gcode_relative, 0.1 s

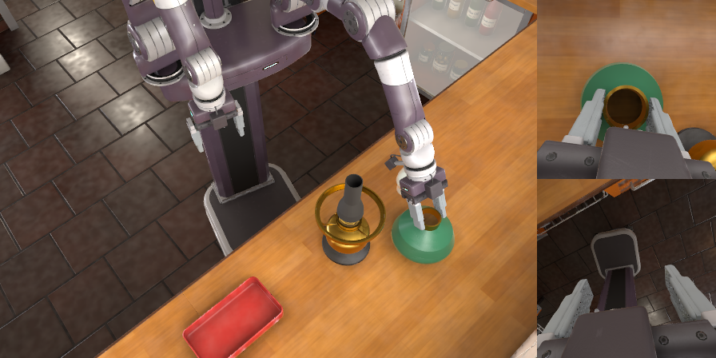R 321 -140 1159, 0 0 -100, 0 -100 0, 94. L 669 242 1014, 50 4 -87, 8 -100 0, 53. Base. Camera 1054 -275 2021, -54 18 -82, 41 91 -7

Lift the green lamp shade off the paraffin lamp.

T2 G91 G1 X-0.1 Y0.0 Z-5.2 A0.0 B0.0 C0.0 S42.0
